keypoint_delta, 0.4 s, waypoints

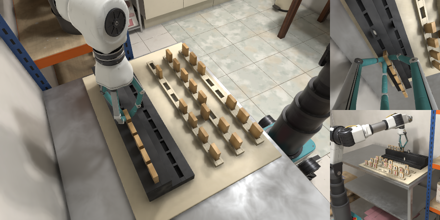R -135 497 338, -5 100 -4, 87 2 -50, 6, tips 0 -5 199, 14 9 199, -5 2 197. Base. Camera 1457, -4 81 58, 100 5 0

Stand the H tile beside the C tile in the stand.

R500506501505501497496501503t500506498i487490495m506498498 B500500500
